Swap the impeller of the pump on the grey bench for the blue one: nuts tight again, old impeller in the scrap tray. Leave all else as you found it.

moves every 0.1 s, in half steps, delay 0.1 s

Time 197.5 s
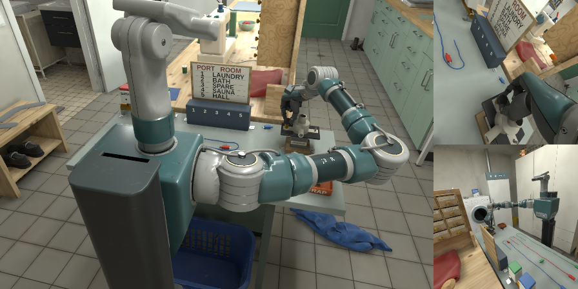C536 R565641482500600500476500597008t509531623i516565624m507543567r490541559l479540554e593607381

R498500500500600500500
R494500499500600500500t511519495m500501498r499501498l500501498
R492500498500600500500e480492557
R488498499498598500500e473490572
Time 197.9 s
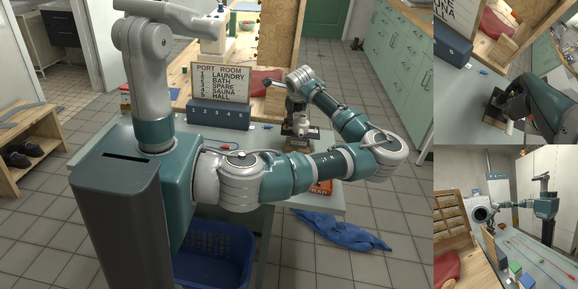C536 R566641482500600501536499593005t507534623i516563624m507544564r490542557l478541552e592607384

R485498501498598500500t512515495i502486495m500501499r500502499e468496577
R485498503498582500500t509513496i502487496e467500570
R485498505500544500500t509509498i501491498e481500539
R486498505500514500500t510505500i501494499
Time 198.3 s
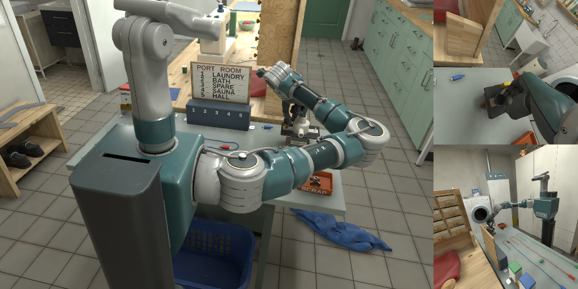C536 R567641482500600501588499547000t505539621i516560623m507545563r490543556l478541551e586605399

R487498503t511501501i501497499
Rt511498502i500499500
Rt511498502m500500501r500499501
Rt511493502i500502500m500500502r500499502l500500502
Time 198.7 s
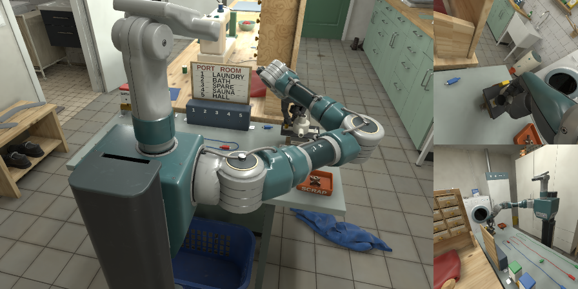C536 R566641482501600501589499545000t504538621i516561624m507545563r490543556l478541551e585605399

R488500505t511489503i500506501m500500506r500499505l500499503
Rt511488502i500507501m500499506r500498506l501498505
Rt508493501r500499504l500499504
Rt503496500m500500503
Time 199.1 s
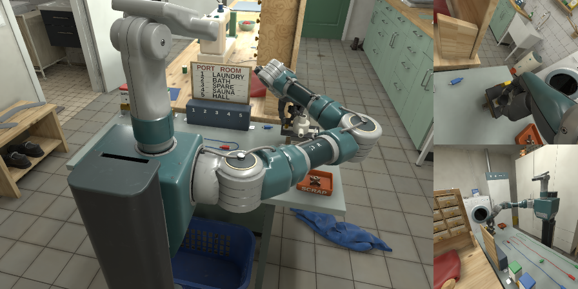C536 R564641483500600501589499546016t514526624i515569625m507544569r490541561l478540555e585605400

Rt500499500r500500502l500500502
Rm499500502
R497492497t499498500i500502500m499500502r500500502l501500502
R496478499m500500502r500500502
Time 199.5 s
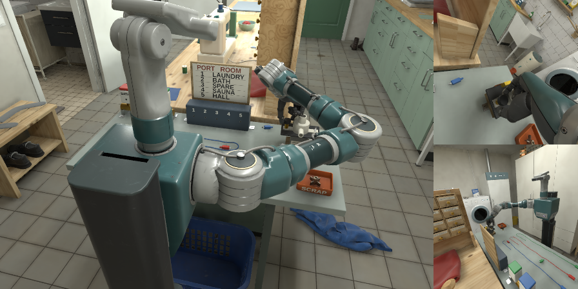C536 R565641483500600501589499546018t515524624i515570625m506544571r490541564l478540558e585605400

R497464497500496500500m500500502
R497458493500488500500l500499501
R496458481500480500500m500500501r500499501
R496464466500474500500m500500501
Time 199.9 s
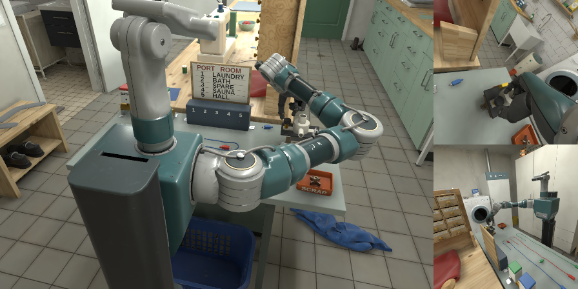C536 R565634482500600501586500550021t515522624i515572626m506544573r490541565l479539559e586603398

R494480449500470498500
R490504436500468498500
R490524430500464500500
R492536430500464500500
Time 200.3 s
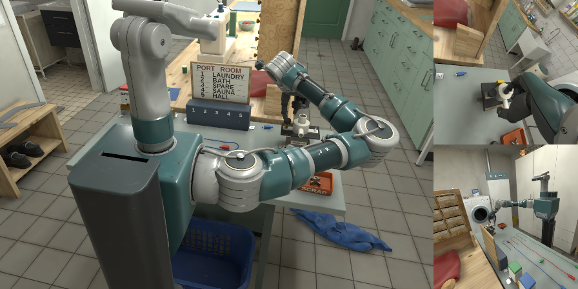C536 R564631473501600501576499565021t515522624i515572626m506544574r490540566l478539560e590603388

R493542433500464500500
R492546437500464500500
R491550440500462500500
R491552440500462500500
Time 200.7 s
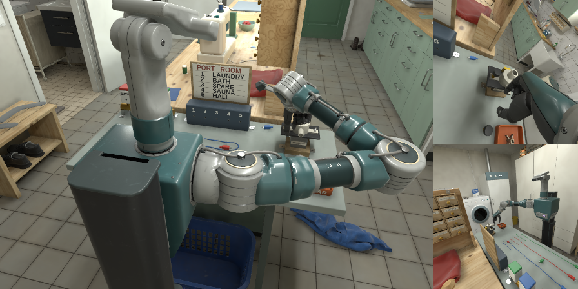C536 R563641458500600501554499584021t515522624i515572626m506544574r490540566l478539560e595606365

R493554443500464500500
R494554449500466500500
R495550460500470500500
R496538472500478500500
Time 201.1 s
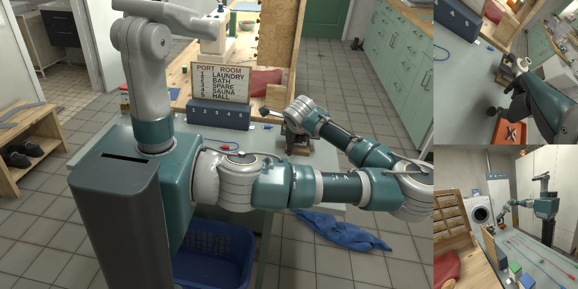C536 R562651448500600501533499594021t515522624i515572626m506544574r490540566l478539560e595605352

R495524485500486500500
R497512493
hold
R498498500
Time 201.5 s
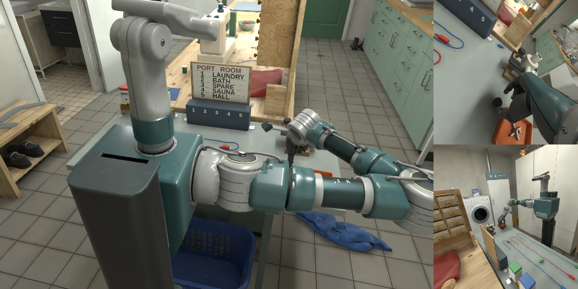C536 R561657444500600501522499598021t515522624i515572626m506544574r490540566l478539560e595604346

hold
R496504499
R494518499
R494528499
R494530499
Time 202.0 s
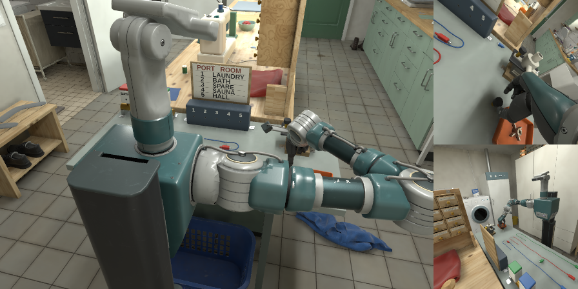C536 R561659444500600501522499598021t515522624i515572626m506544574r490540566l478539560e595605346

R497524497
hold
hold
hold
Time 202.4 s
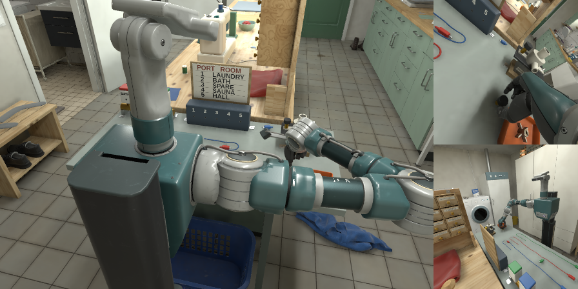C536 R561663444500600501522499598021t515522624i515572626m506544574r490540566l478539560e595605346

Rt500505500i500495500
hold
Rt500505500i500495500
Rt500504500i500495500
Rt500504500i500495500
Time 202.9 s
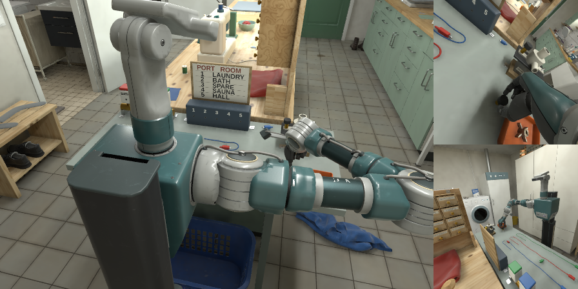C536 R561663444500600501522499598014t515527624i516567626m506544574r490540566l478539560e595605346

Rt499500500i500499500
Rt500506498i500494498r500500499l501500499
R498500500t501513496i501487496m500500497r500500497l501500497
Rt502518495i502483495
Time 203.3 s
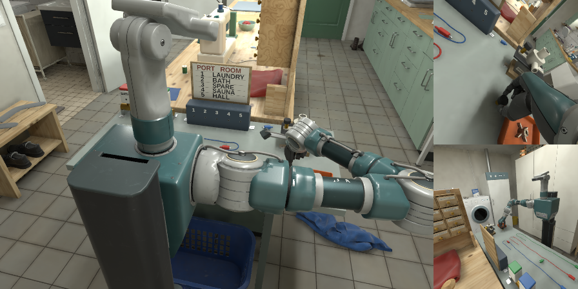C536 R561663444500600501522499598012t515528624i515565625m506544574r490540565l479539559e595605346

Ri503484495m500500497r500500497l501500497
Ri503483494m500500497r500500497l501500497
Rm500500497r500500497
Ri502484495m500500497r500500497l500500498
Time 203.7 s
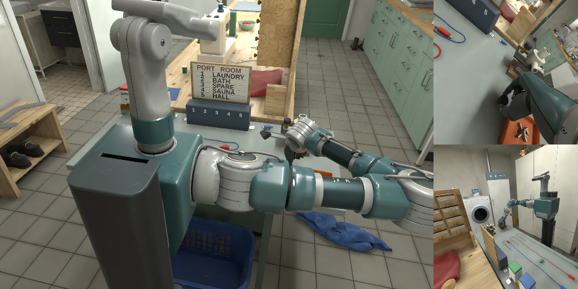C536 R561663444500600501522499598011t515528624i516564625m506544570r490540561l479539555e595605347

Rm500500497r500500497l500500498
hold
R498490500500498500500m500500497r500501498l500501498
R498472500500494500500
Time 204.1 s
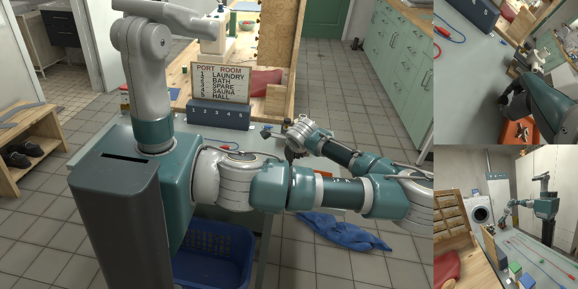C536 R561663444500600501522499598011t515528624i515564625m506544567r491540558l479539553e595605347

R500448500500486500500m500500497
R503426505500474500500m500501498r499501499l500501499
R509412512500466500500
R517410523500462500500
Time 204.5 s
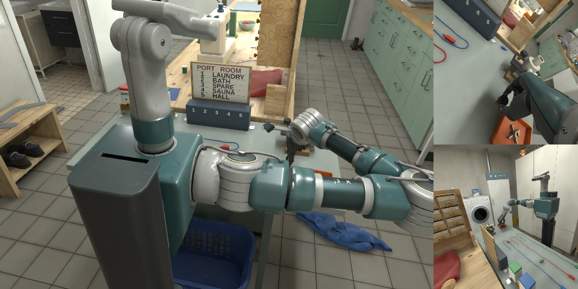C536 R562652445500600501509499600011t515528624i515564625m507545563r490541557l479540551e595604345

R527416533500462500500r500502499l500501500
R537428544500462500500
R545442554502462500500e504498552
R551456561502460500500
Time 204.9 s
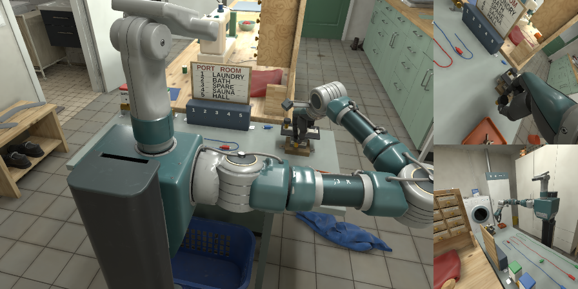C536 R568636453500600500483500598011t515529624i515564625m507545563r490543556l478542551e596604353

R556472567502460499500
R560488570500462498500
R558500567500464498500e495500583
R553510562502466499500e491496582
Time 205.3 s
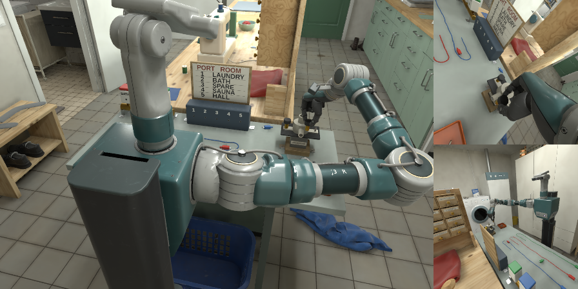C536 R581632467499600500457499590011t515529624i515564625m507545563r490543556l478542551e595604369

R544514549502470499500
R529520534500478498500
R514516518500486498500
R505510505
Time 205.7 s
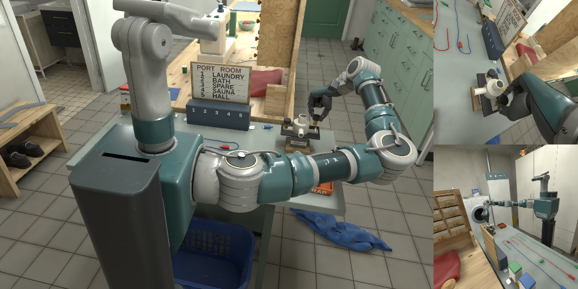C536 R589635477500600500440499580011t515529624i515564625m507545563r490543556l478542551e593605381

hold
hold
hold
R499504498
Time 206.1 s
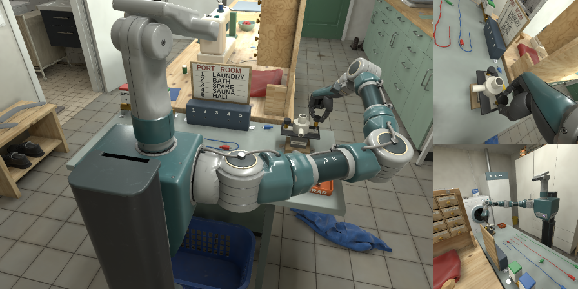C536 R590636477500600501439499579011t515529624i515564625m507545563r490543556l478542551e593605381

R500508498
R500508498
R499508498
R496508499
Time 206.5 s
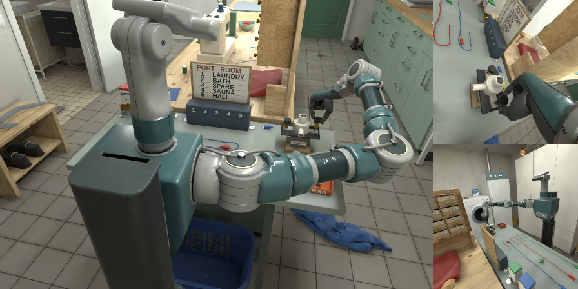C536 R590638477500600501439500579011t515529624i515564625m507545563r490543556l478542551e593606381

R496506499
hold
hold
hold
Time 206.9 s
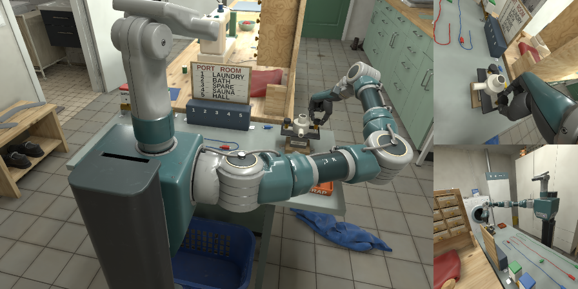C536 R590639477500600501439500580011t515528624i515564625m507545563r490543556l478542551e593606380

R499502498t502520493i503481493
R499506498t502521493i503480493
R498508500
R498508500500508500500t501519494i503481493
R499504498500542500500t501517495i503483495
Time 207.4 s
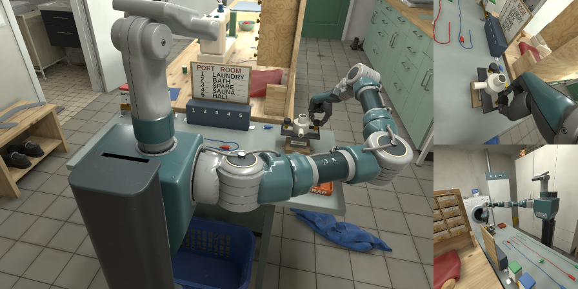C536 R590641477500600500441500581011t515528624i515564625m507545563r490543556l478542551e593607380

R499502498500578500500t500515496i502486496
R500500500500596500500t500515496i502487496
R500500500500598500500t501512497i502488497
R500502500500598502500t501511497i502490497
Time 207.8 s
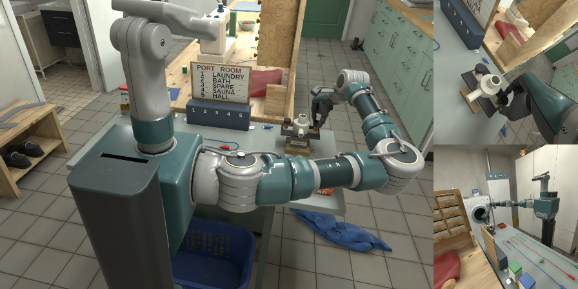C536 R590641477500600501496499600011t515528624i515564625m507545563r490543556l478542551e595606371

R500502498500600502500e500490508
R499502498498602501500
R499502498498604500500t501512497
R496502499498606500500t500505499i500495499
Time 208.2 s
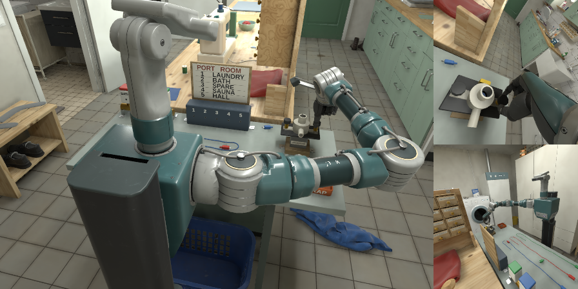C536 R590641477499600501555500584012t514528624i516564625m507545563r490543556l478542551e594604373

R496502499498604500500t501500500i500501500
R499502498498546500500t501499500i500501500e492494535
R499502498498464500500t501498500i500502500
R499496494500408500500t500498500i500502500
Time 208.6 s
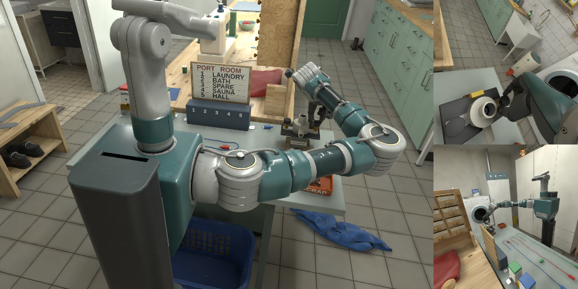C536 R590641478500600501582500557015t515525624i516565625m507545563r490543556l478542551e592604382

R499496494502390500500
R498496500502392499500
R496498501502396499500m500499503r500499502l500499501
R495496503502400500500m500499506r500500504
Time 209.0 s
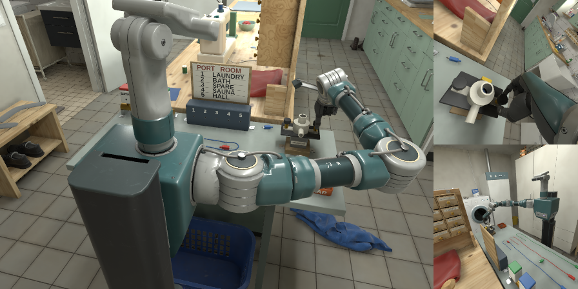C536 R590641477501600500522500598016t515525624i516567625m507545563r490543556l478541551e595605371

R498496500502402500500i499501500m500498507r500499503l501498505e500500508
R496496499504402501500t500504500i499497500m500499509r500498508l501498508
R496496499504400501500t501503500m500500506l501499506
R494498499502410500500i500498500l500500504
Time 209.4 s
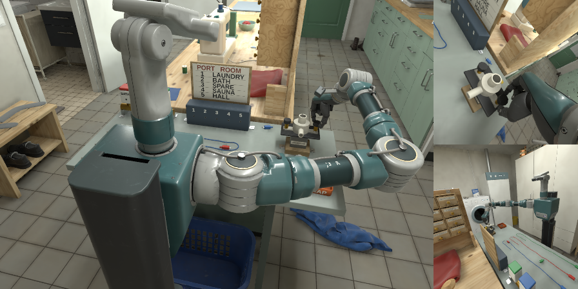C536 R590641477500600500455500589013t515527624i515566626m507543573r490540564l479539559e594606376

R496498499502476500500t501504499i501495499l500500501
R499498498500552500500t501513497i502488497m500500498r500500498l500500498
R499498496498592500500t501521494i503482494m500500497r500500497l501500497
R497498497498598500500t502521494i503481493m500500497r500500497
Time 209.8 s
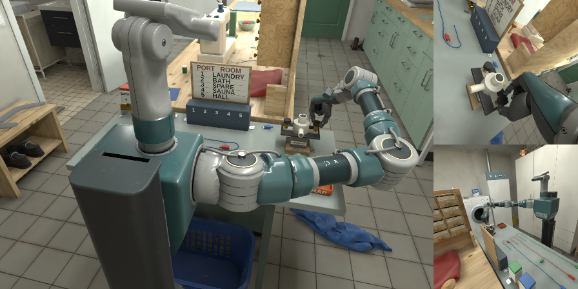C536 R591641477500600500462499592011t515528624i516564625m507544573r490540565l479539558e594606377

R496498499500598500500i503479492m500500497r500500497l501501497
R496498499500598500500t505520494m500500497r500500497e503488495
R496500499500600500500m500500497r500500497l500500498
R496500499498604500500i503480493m500500497r500500497l500500498
